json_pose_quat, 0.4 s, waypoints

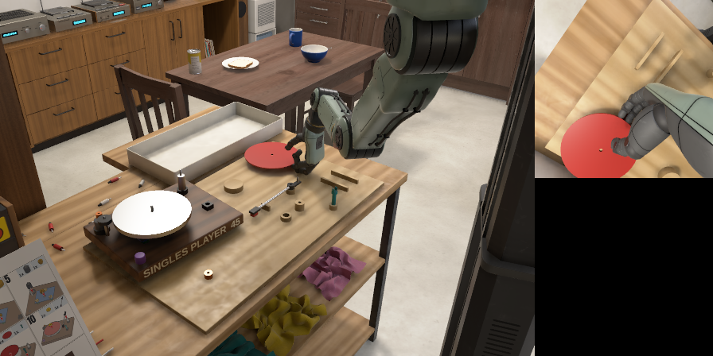R 461 -601 59, 77 -29 -57, -53 20 -82, 44, tips 20 25 149, 31 88 150, 8 88 150, -13 48 79. Base. Camera 56 831 869, 28 -81 -52, -94 -33 0
{"arm": {"position": [0.461, -0.601, 0.059], "rotation": [0.266, -0.503, 0.728, -0.381], "gripper": 0.044, "thumb": [0.020, 0.025, 0.149], "index": [0.031, 0.088, 0.150], "middle": [0.008, 0.088, 0.150], "ring": [-0.013, 0.048, 0.079]}, "base": [0.000, 0.000, 0.000]}

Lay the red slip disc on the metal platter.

{"arm": {"position": [0.473, -0.606, 0.060], "index": [0.031, 0.087, 0.150], "ring": [-0.013, 0.048, 0.080]}}
